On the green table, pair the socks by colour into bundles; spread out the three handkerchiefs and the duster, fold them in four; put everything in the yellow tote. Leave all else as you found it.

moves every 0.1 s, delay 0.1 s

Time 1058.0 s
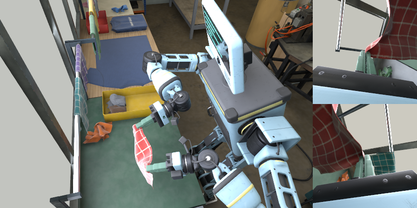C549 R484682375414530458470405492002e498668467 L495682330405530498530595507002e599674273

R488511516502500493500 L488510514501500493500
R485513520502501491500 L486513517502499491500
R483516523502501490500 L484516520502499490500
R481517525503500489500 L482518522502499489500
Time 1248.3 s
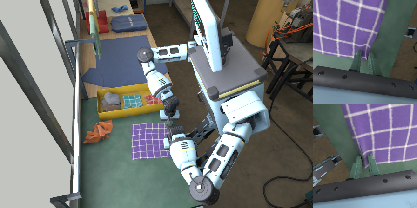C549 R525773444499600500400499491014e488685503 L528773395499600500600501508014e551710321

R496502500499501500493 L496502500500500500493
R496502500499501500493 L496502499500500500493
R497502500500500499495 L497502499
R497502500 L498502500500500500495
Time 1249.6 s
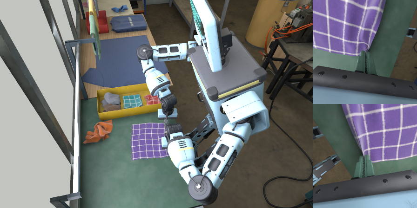C549 R522769444500600500400500491002e488683505 L525769395499600500600501508002e550708321

R489480500 L489480499500500499500
R486480499500501499500 L486481499501500498500
R484481499501501497500 L484482500501500496500
R481482499501500496500 L482482499500500496500
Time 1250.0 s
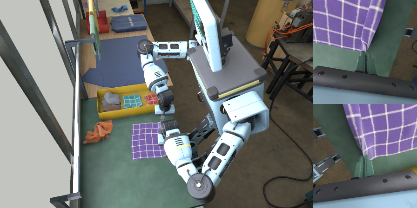C549 R517760443501600500400501492002e487677508 L520760394502600501600498508002e547704321

R479484499500500496500 L479484498500500496500
R477486499500500496500e501491509 L477486498500500496500
R477489499500500496500 L477489499500500496500
R477494499500500496500 L477494498500500496500
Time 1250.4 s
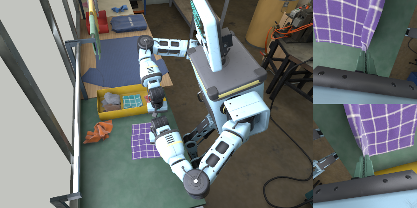C549 R509754443507600501401507492002e488673513 L512754394507600501599493508002e543700323

R477499499500500495500 L477499499501500495500
R477504499500500495500 L477503498501500495500
R477508499501500495500 L477507498500500495500
R477511499501500495500 L477511498500500495500
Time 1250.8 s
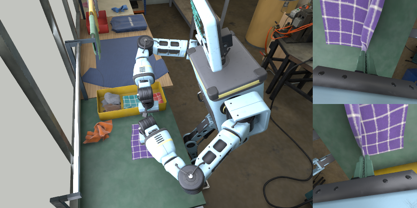C549 R497754442515599501401515492002e488674514 L501754393515599502598484508002e538699327

R478512499500500495500 L477514498500500495500
R478514499500500495500e499511493 L478515499500500495500
R479515499500500495500 L479514499500500495500e488502516
R481515499500500496500 L481515498500500496500e489501515
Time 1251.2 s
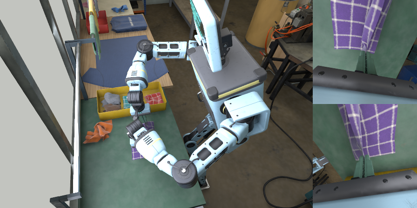C549 R488759441523597502403523492002e488680512 L491760392524597502597476508002e533701334

R482515499500500496500 L481515498500500497500
R484517500501500497500 L484517499500500497500
R486515500501500497500 L486515499500500497500
R490512500500500498500 L490513499500500498500
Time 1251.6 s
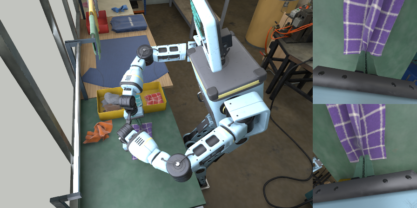C549 R480766440528596503405529492002e488686508 L484766391529596503595471508002e528703341

R493509500500500499500 L494509500500500499500
R496505500 L497505500
hold
hold
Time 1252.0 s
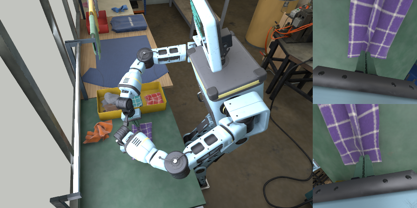C549 R478769440530595503405530492002e488689506 L481769391531595503595469508002e527704345

hold
R500500500
R499500500500500499510 L499500499500500500510
R497500500500500499507 L497500499500500500508
R494500499500500500524 L494500500500500499519
R493499499 L492499500
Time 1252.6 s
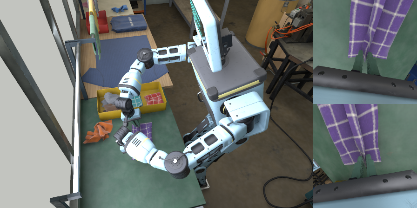C549 R477769440531595503405531492011e488690505 L481770391531595503595469508009e526705345

R493496499500501502526 L492496499500500502521
R494491499500502505500 L494492499500500506500
R496485499499504508500 L496485499499500509500
R498480500499506510500e498478511 L498479499499499510500
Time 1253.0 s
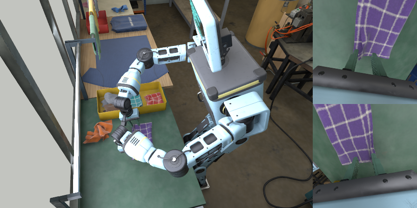C549 R474768440527596502404527493034e488688505 L478768391528596503596472508034e526703345

R498479500500510509500 L499477500500499510503
R499482500501515506500 L500480498501499508500
R501486501502517504503 L501483495501498507500
R502487501502518504500 L502483493501498507500
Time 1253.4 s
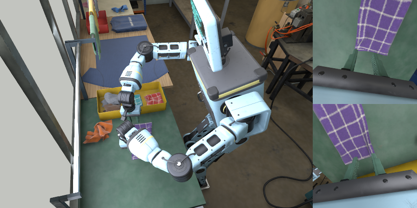C549 R473759440515599499401515508034e488680510 L477759390514599502599486509037e529699339

R502487501501518504500 L504484492502498506503
R503488502501518503500e500487504 L505486490502499506500
R504490502501518503500e501486504 L505487487501499506500e514491480
R505492502502518504500 L506487485501498506500
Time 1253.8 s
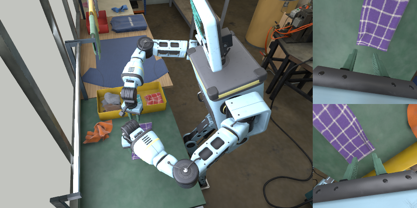C549 R474754441509600498407509535037e488674512 L479752387504600505599496512040e534697331

R506493503502518504500 L506488485502498506503
R506495503501516503500 L507492485502498506500
R506498503501513502500 L506493487501499505500
R505499502501510502500 L505495490500499503500
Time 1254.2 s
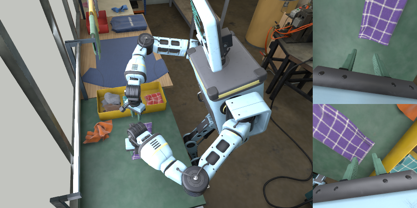C549 R476751442503600499417503556037e488670514 L481748381495600507599504514043e541694323

R503500502501506501500 L503498493500499502500
R501500501 L501499497
R500500500500501500500
hold
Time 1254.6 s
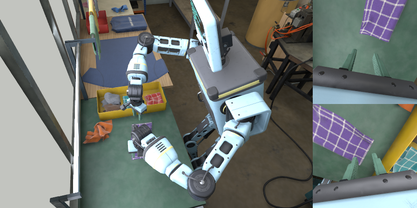C549 R478751443501600500425500566037e488669514 L483746377490599507598509516043e545693320

hold
R501501501500503500500 L500499497501500501500
R502503501500506500500 L500497495
R503506501500510500500 L501495492501499502500
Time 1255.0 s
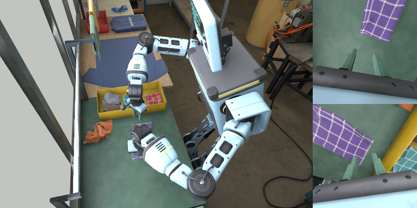C549 R478751443500600500426500568037e488669514 L483745377490599507598509516043e545693320

R504507502500513500500e500500500 L502493489501498503500
R505509502500516500500 L502492485502498504500
R505510502500518500500 L502492482502498504503
R505513502500519500500 L502492481502498504500
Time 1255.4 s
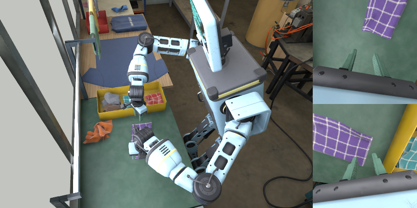C549 R480754443500600500440500580037e488670514 L483743372485598509597513518043e550692316

R504513502499518500500 L501492480502498504500
R504514502499518500500e499506498 L501493479502498504500
R504515502500518500500e499504497 L501494478502498504500
R504515501500514500500 L501494477502497505500
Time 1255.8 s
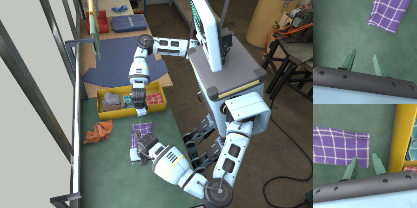C549 R482759444500600500465500594037e488673514 L484739363479597511596518521046e558691311

R503515501500510500500 L501494475501496506500
R502516501500508500500 L501495475500495506503
R502516501500507500500 L501495477500496506500
R501513501500505500500 L500497481500497505500e517493494
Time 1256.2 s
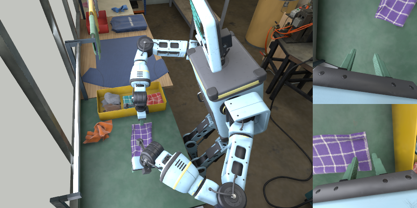C549 R483766445500600500482500598037e488676513 L485737353470595511593526527049e567689307

R500509501500503500500 L500498486500498503500
R500505500
L500501498
hold
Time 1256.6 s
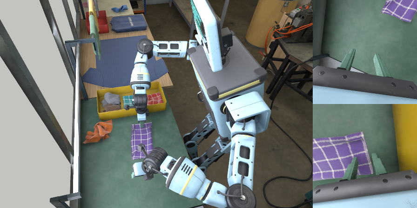C549 R484770445500600500487500599037e488678513 L485736347465593510590530530049e573687305

hold
hold
R500501500
R500502500
R500503500
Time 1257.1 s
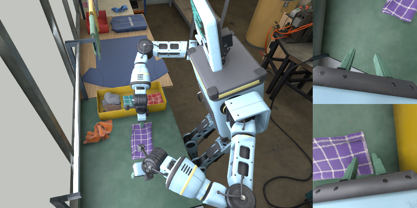C549 R484771445500600500487500599037e488678513 L485736347465593510590530530049e573687305

R500503500
R500503500
R500503500
R500503500
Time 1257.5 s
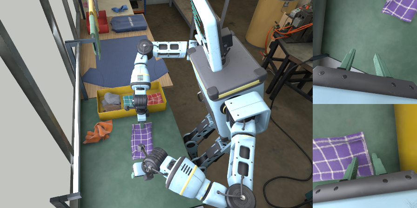C549 R484772445500600500487500599037e488679512 L485736347465593510590530530049e573687305

R500502500500501500496
R500502499
R500503498500500500495
R500503497
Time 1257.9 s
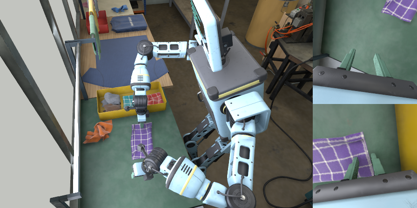C549 R484773445500600500488500599033e488680512 L485736347465593510590530530049e573687305

R500502496500500500495
R501503497
R501503497500500500495
R501502497 L500500500
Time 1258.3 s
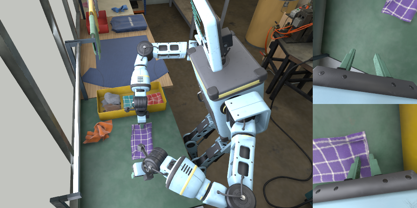C549 R484773443500600500488500599023e488681511 L485736347465593510590530530049e573687305

R501502497500500500494
R501503497
R500502497500500500493
R501502496
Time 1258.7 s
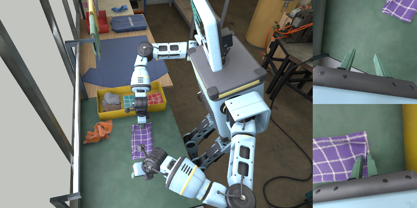C549 R484773442500600500488500599013e488681510 L485736347465593510590530530049e573687305

R501503497
R500503498
R500502499
hold
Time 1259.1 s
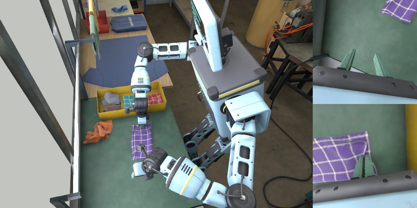C549 R484773441500600500488500599004e488681509 L485736347465593510590530530049e573687305

hold
L500500500
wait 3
R500498499
R500496498
R500492497
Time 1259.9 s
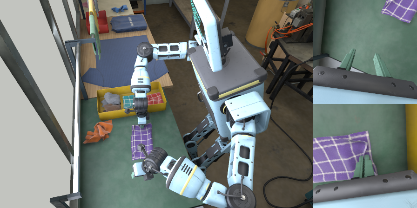C549 R484773441500600500488500599002e488681508 L485736347465593510590530530049e573687305

R501491497
hold
R500499500
hold
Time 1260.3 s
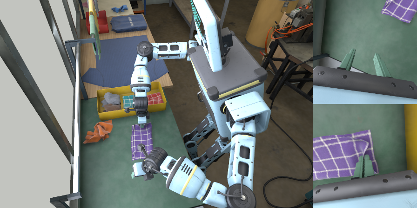C549 R484770440500600500488500599002e488680508 L485736347465593510590530530049e573687305

R500500500
R500499500500500500507
R500496500
R500493501500500500519
R500491503
R500491504500500500519
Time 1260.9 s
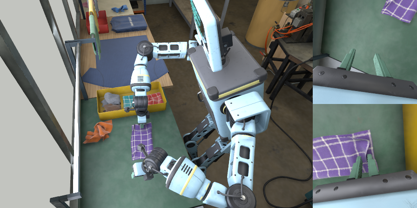C549 R484769440500600500488500599023e488679509 L485736347465593510590530530049e573687305

R499493506
R499495507500500500513
R499497506
R499499504
